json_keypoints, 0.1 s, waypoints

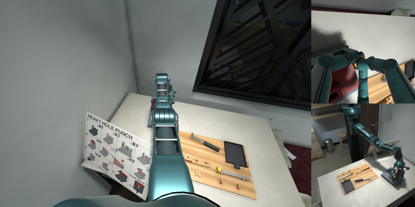R 683 304 154, 41 -38 -83, -29 -92 27, 12, tips 0 -19 152, -4 -2 140, -17 10 152. Base. Head 34 46. Camera 97 45 742, 58 39 -71, 56 -83 0
{"arm": {"points": [633.9, 349.1, 253.7, 687.3, 318.2, 149.6, 678.0, 288.9, 158.3], "thumb": [0.0, -18.7, 152.3], "index": [-3.8, -2.2, 140.3], "middle": [-17.2, 9.9, 152.1]}, "base": [0.0, 0.0, 0.000], "head": [0.596, 0.794]}

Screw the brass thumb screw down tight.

{"arm": {"points": [634.2, 347.7, 254.9, 688.2, 318.0, 150.5, 678.6, 287.4, 159.6], "thumb": [0.0, -20.2, 152.4], "index": [-4.2, -2.1, 140.2], "middle": [-18.4, 10.5, 152.3]}, "base": [0.0, 0.0, 0.001], "head": [0.590, 0.794]}
